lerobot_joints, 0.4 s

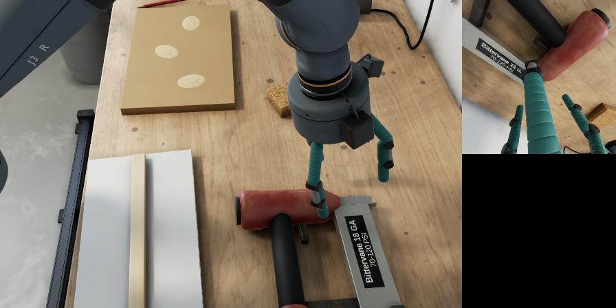R joints 1 -20 47 93 -20 34 116, 667 125 74, 21 -3 -98, -97 11 -21, 107. Torso joints 869. Camera 497 -337 683, 1 66 -75, 100 -6 -4
{"j1.pos": 0.7, "j2.pos": -19.8, "j3.pos": 46.5, "j4.pos": 93.2, "j5.pos": -19.7, "j6.pos": 34.4, "j7.pos": 115.7, "grip.pos": 84, "t1.pos": 868.6}

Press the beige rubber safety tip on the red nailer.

{"j1.pos": -0.5, "j2.pos": -21.8, "j3.pos": 24.8, "j4.pos": 120.6, "j5.pos": -36.2, "j6.pos": 20.0, "j7.pos": 142.2, "grip.pos": 97, "t1.pos": 868.5}
